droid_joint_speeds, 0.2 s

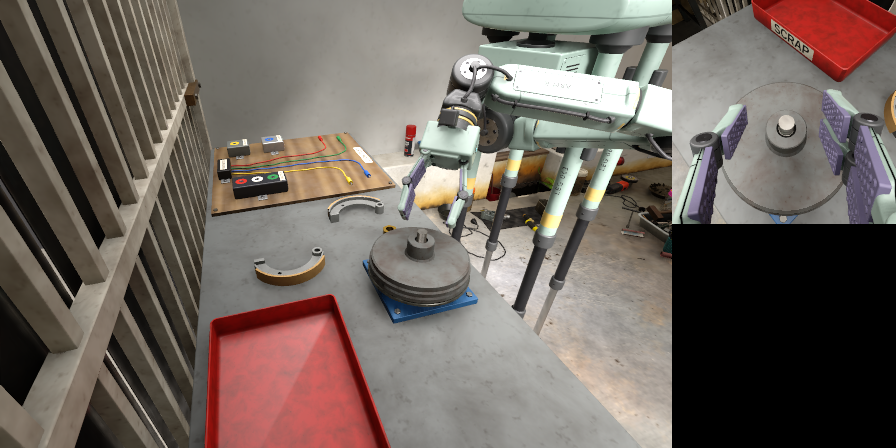R joints -92 103 63 140 111 87 -79, 651 177 133, 68 37 -63, 48 -88 0, 62. Torso joints 578. Base. Camera 1025 495 427, -44 -70 -55, -83 55 -3

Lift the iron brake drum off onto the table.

[-0.15, -0.26, 0.25, 0.16, 0.43, -0.37, 0.28, 0.50, 0.001, 0.000, 0.000, 0.00]
